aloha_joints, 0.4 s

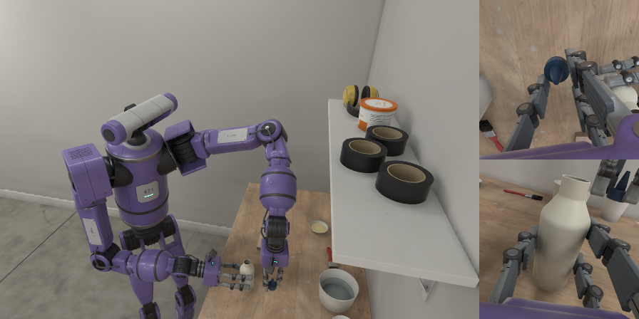R joints 13 6 -43 101 -147 18 -28, 426 238 68, 55 82 -14, 83 -56 0, 53. L joints 112 68 -124 97 -70 53 3, 540 275 141, 0 0 -100, -57 -82 0, 29. Torso joints 537. Camera 1105 -212 1064, -74 45 -50, 52 85 0
[1.961, 1.189, -2.169, 1.688, -1.221, 0.932, 0.052, 0.23, 0.230, 0.105, -0.746, 1.759, -2.558, 0.321, -0.483, 0.42, 0.537]

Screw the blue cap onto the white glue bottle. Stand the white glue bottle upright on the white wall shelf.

[2.037, 1.251, -2.142, 1.762, -1.223, 1.013, 0.382, 0.16, 0.230, 0.105, -0.745, 1.760, -2.557, 0.322, -0.482, 0.35, 0.537]
